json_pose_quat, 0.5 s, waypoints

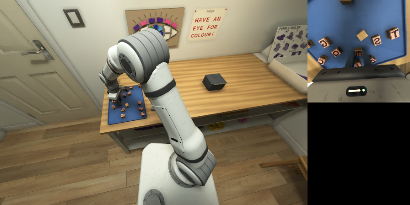R 428 403 32, 1 0 -100, -100 9 -1, 23. Camera -3 153 620, 59 2 -80, 3 -100 0
{"arm": {"position": [0.428, 0.403, 0.032], "rotation": [0.002, -0.676, 0.737, -0.002], "gripper": 0.023}}

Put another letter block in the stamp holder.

{"arm": {"position": [0.430, 0.367, 0.083], "rotation": [0.002, -0.674, 0.739, -0.001], "gripper": 0.000}}
